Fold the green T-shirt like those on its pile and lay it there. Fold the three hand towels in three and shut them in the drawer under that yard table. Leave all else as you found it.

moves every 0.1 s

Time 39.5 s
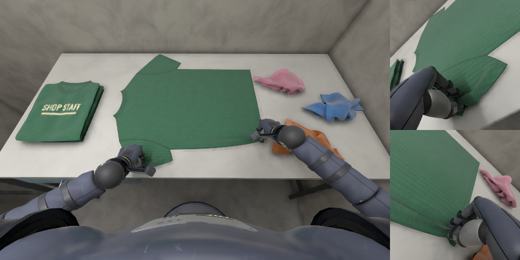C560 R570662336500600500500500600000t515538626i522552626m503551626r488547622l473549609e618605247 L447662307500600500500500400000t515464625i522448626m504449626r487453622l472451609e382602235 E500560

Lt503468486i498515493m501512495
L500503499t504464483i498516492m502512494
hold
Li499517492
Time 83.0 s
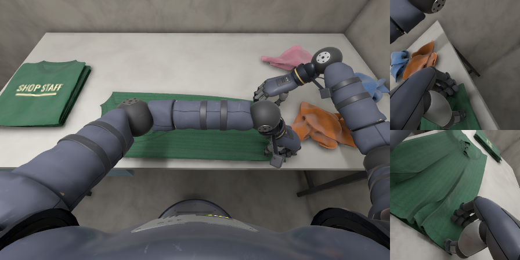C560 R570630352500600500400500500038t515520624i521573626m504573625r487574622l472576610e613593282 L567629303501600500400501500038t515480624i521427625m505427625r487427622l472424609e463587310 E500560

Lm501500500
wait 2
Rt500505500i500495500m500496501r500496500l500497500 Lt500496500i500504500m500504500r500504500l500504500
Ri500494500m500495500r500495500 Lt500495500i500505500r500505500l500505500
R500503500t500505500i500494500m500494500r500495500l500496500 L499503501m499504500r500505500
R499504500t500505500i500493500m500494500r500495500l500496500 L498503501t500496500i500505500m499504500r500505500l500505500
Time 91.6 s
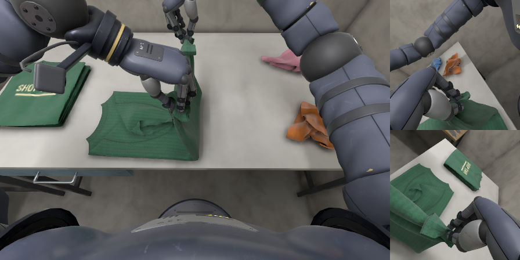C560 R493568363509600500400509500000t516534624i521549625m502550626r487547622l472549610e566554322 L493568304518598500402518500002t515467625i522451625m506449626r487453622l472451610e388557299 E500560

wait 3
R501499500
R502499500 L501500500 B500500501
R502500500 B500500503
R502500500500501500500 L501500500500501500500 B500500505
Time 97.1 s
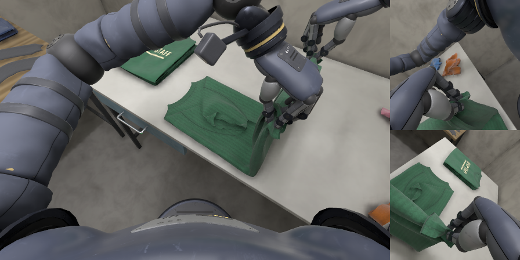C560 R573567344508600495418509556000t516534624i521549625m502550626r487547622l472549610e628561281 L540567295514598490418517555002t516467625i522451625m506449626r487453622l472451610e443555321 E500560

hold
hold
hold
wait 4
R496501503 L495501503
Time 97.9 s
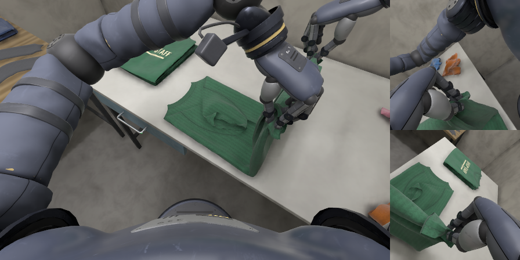C560 R573567344508600495418509556000t516534624i521549625m502550626r487547622l472549610e628561281 L540567295514598490418517555002t516467625i522451625m506449626r487453622l472451610e443555321 E500560

R491502506499500499500 L491502506
R486503509 L485504510499501499500
R482505512499501498500 L481505514499501498500
R479507514499501498500 L478507516499501498500
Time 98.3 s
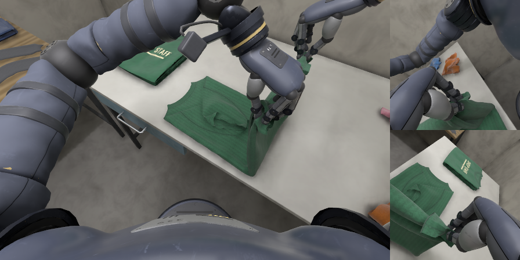C560 R568569348510599494418511556000t516534624i521549625m502550626r487547622l472549610e624561287 L534569299516598489419519555002t516467625i522451625m506449626r487453622l472451610e437558320 E500560

R477508515499501498500 L476509516499501498500
R477510516498501498500 L476510516498501498500
R477511516498500498500 L476511517
R478512516499500498500 L477513517499501499500
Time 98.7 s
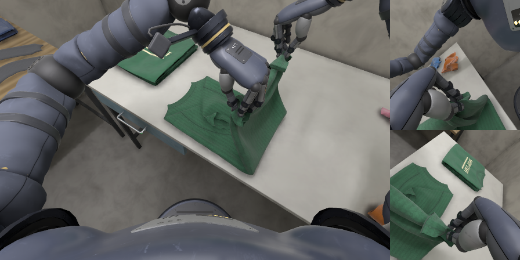C560 R558573354513599491419516556000t516534624i521549625m502550626r487547622l472549610e616563296 L524573306518598487420522556002t516467625i522450625m506449626r487453622l472451610e427565318 E500560

R478513515499501497500 L478513516498501498500
R478514515499501497500 L478514516498500497500
R479516515499500498500 L478516516498500497500e479512490
R480518514499500498500 L479518515498500498500
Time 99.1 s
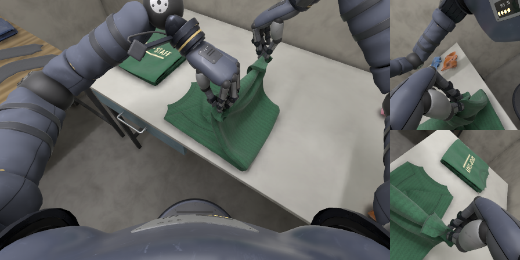C560 R548580361516598489420520557000t516534624i521549625m502550626r487547622l472549610e608564303 L514580313522596484422527556002t516467625i522450625m506449626r487453622l472451610e418571314 E500560

R481519513498500498500 L480519514498500498500
R482520513499500498500 L481520513498500497500
R482521513499500498500 L482521513498500497500
R482521513499500498500 L482522513498500497500
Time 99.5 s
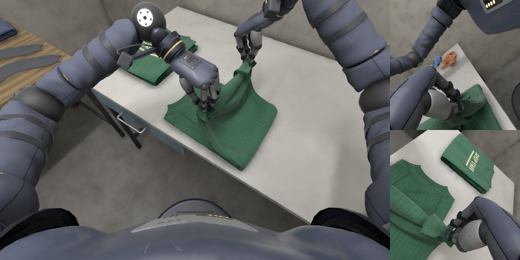C560 R540589367519597486421524556000t516534624i521549625m502550626r487547622l472549610e600567308 L506589319527595481423532555002t516467625i522450625m506449626r487453622l472451610e412577309 E500560

R482521513499500498500 L482522513498500497500
R482521513499500498500 L482522513498500497500
R483522512498500497500 L482521513498500497500
R483522512498500497500 L483522513498500497500
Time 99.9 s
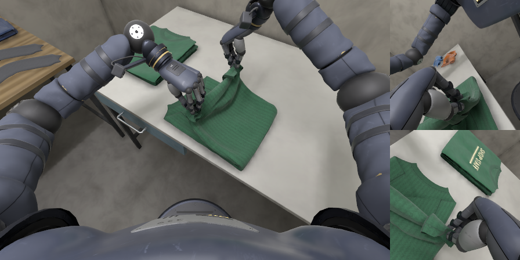C560 R533598373523596483422529555000t516534624i521549625m502550626r487547622l472549610e590569312 L498598325531592478424538553002t516467625i522450625m506449626r487453622l472451610e408583304 E500560

R483522513499500498500 L483523513498500497500
R483523512499500498500 L483523513497500497500e495506494
R483523511499500497500 L483523512498500497500
R484523512499500497500 L484523512498501497500
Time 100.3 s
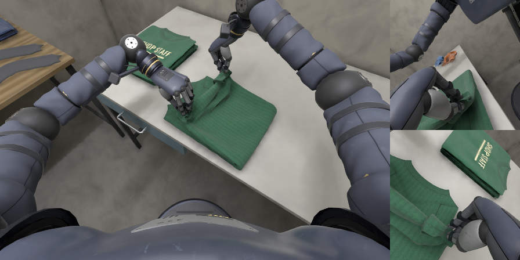C560 R525608378527594481423533555000t516534624i521549625m502550626r487547622l472549610e580571316 L490608330536590475426544552002t516467625i522450625m506449626r487453622l472451610e406586301 E500560

R484523512499500498500 L485523512498500497500
R485522510499500498500 L486522510498500498500
R488520508499500498500 L487520509498500498500
R491515507 L491515507499500498500
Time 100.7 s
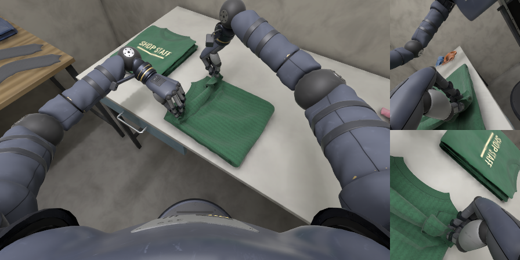C560 R519618382530593479424537554000t516534624i521549625m502549626r487547622l472549610e570572318 L484618335540587472429549550002t516467625i522450626m506449626r487453622l472451610e407590299 E500560

R493510505500500499500 L494511504
R496505502 L497505502500500500500
hold
L500500500
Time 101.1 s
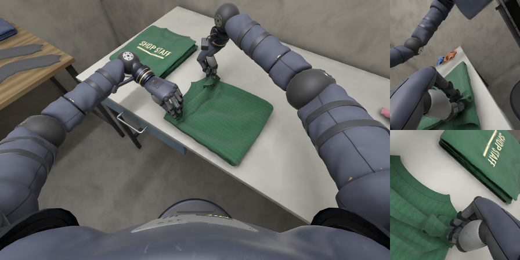C560 R517621384531593479424538554000t516534624i521549625m502549626r487547622l472549610e566572318 L483621336541587471429550550002t516467625i522450626m506449626r487453622l472451610e407591299 E500560

hold
hold
hold
R500500500502500503500t503532486m502491495 L500500500502500503500t503465484i497519491r501500500
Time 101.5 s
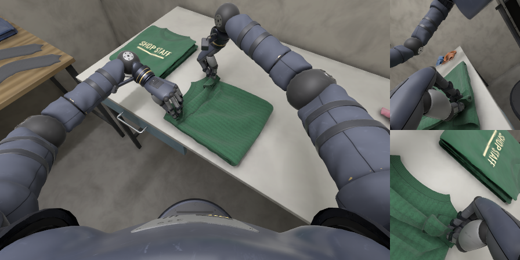C560 R517621384530593479424537554000t516534624i521549625m502549626r487547622l472549610e566572318 L483621336540587472429549550002t516467625i522450626m506449626r487453622l472451610e407591299 E500560

R500500500504500506500t502523492i499491496m502498497r499506500l499505500 L500500501505500506500t502475490i498510495m499503496r500494501l499495501
R501500500504500507500t500503498i500508500m501511500r499515501l498516501 L500499500506500508500t500496497i499493499m498491498r499487501l498485501
R500500500504500507500t499488500i500520500m501516499r500522500l499522500e515505495 L500499500505500508500t499511500i500483501m498486500r499479500l500478500
R499501500505500507500t499484500i499518500m501519500r500518500l500516500 L500500500505500508500t500514500i500481500m499483500r500483499
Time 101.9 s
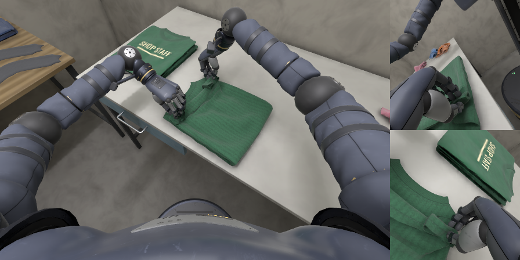C560 R516621384520597485421525556016t515531624i521562626m503562625r487565622l471566610e572575316 L482621337529593479424536554016t515470624i521438626m504438625r486436622l471434610e406588300 E500560

R500501500505500507500i499516499r501510499l501508499 L500500500506500508500t500514500i500484499m500486500r501490499l501492499
R500501500505500507500t500494500i500506499r501504499l502505499 L500500500506500508500t500505500i500493499m500493500r501495500l501495499
R500500500505500507500t500499500i500502500m500501500 L500500500506500508500i500499500m500498500r501497500
R500501499504500506500r500501500l501503500 L500500500506500508500t500499500
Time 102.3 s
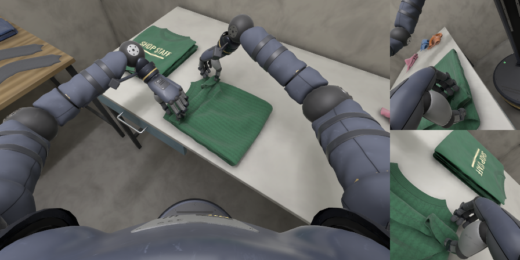C560 R516622384510599493419513557035t515521624i521572625m504572625r488571621l473573609e578579313 L482622337517598488420521557035t515478625i521428625m504428625r488429622l472426609e405585301 E500560

R500500500504500506500 L500500500505500507500i500501500
L500500500503500504500
hold
hold
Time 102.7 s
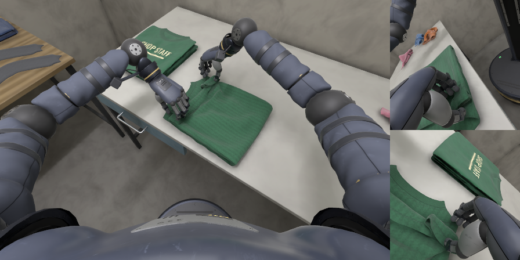C560 R516622384506600496419507558035t515522624i521572626m504571625r487572622l473574609e581582312 L482622337512599492419514557034t515478624i521429625m504428625r488428622l472426609e405584302 E500560

hold
hold
L500500499
Le499496502
hold
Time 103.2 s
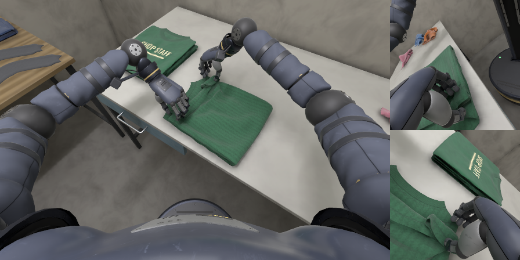C560 R516622384506600495419508558035t515522624i521572626m504571625r487572622l473574609e581581312 L481622337512599492419514557034t515478624i521429625m504428625r488428622l472426609e405584302 E500560

hold
R497501502501500501500 L498501502501500502500
R494502504502500503500 L495502504503500505500
R491503506503500504500 L492502505505500507500
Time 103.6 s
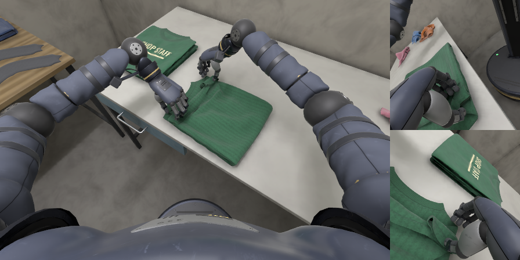C560 R514622386503600497418504558035t515522624i521572626m504571625r487572622l473574609e580582312 L480623338507600495419509558034t515478624i521429625m504428625r488428622l472426609e404583302 E500560

R488502508503500504500 L489502507505500508500
R485501510502500502500 L485501510504500506500
R482500513501500501500 L482500512502500503500
R481499514 L481499514
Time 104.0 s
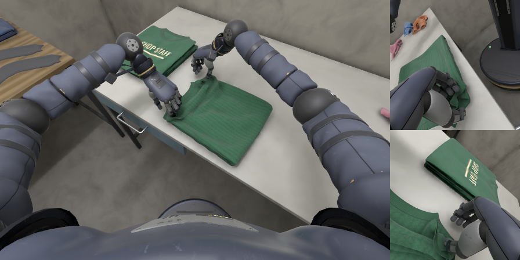C560 R507623391500600500418500558035t515522624i521572626m504571625r487572622l473574609e574582314 L473623343500600500418500558034t515478624i521429625m504428625r488428622l472426609e403580303 E500560

R482497513 L482497514
R488490509501504500500 L487490511500497500500
R494482504501507500500 L492482507500494500500
R497477501500507500500 L496477503500494500500e492488500
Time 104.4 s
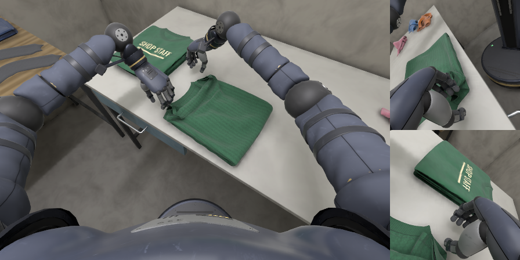C560 R502617394500600500422500563035t515522624i521572626m504571625r487572622l473574609e567578316 L467617347500600499415500553034t515478624i521429625m504428625r488428622l472426609e401577303 E500560

R499477500500506500500 L498476502500496500500
R499478500500504500500 L498479502500497500500
R500481501500503500500 L499481501500497500500
R500485500500502500500 L500485500500497500500
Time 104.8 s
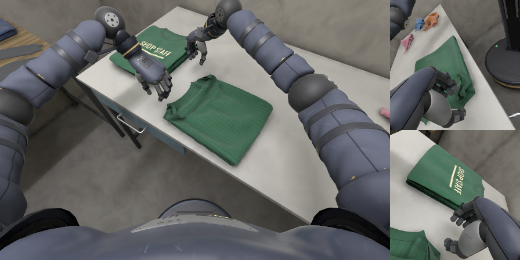C560 R502608394500600500426500568035t515522624i521572626m504571625r487572622l473574609e568575317 L467608348500600500413500549034t515478624i521429625m504428625r488428622l472426609e399573303 E500560

R500489499500502500500 L501489500
R500494500
L500499500
hold
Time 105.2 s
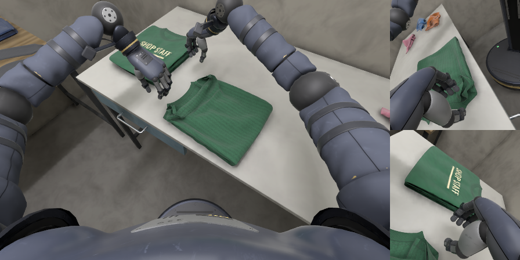C560 R502606394500600500427500569035t515522624i521572626m504571625r487572622l473574609e568573318 L467606348500600500412500548034t515478624i521429625m504428625r488428622l472426609e399572303 E500560

hold
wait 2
B500500499
B500500496
B500500491
